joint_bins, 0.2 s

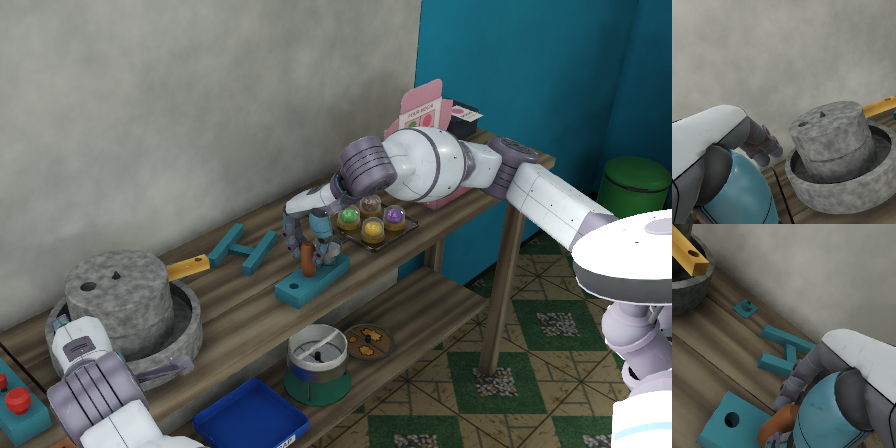R joints 130 50 -68 115 60 -101 73, 785 -204 884, -1 0 -100, 95 -30 0, 21, tips 22 37 154, 30 81 155, 5 76 155. L joints 131 61 -67 90 103 -52 -3, 901 292 971, 22 -37 -90, -79 47 -38, 119, tips 21 14 152, 29 -130 153, 6 -130 155. Torso joints 159. Base. Camera 359 891 1722, 27 -79 -55, -94 -34 2

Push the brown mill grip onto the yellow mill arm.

128 128 128 128 128 128 128 13 128 128 127 128 129 127 128 130 127 128 128 128 128 128 128 128 255 128 128 128 128 128 128 128 128 128 128 128 128 128
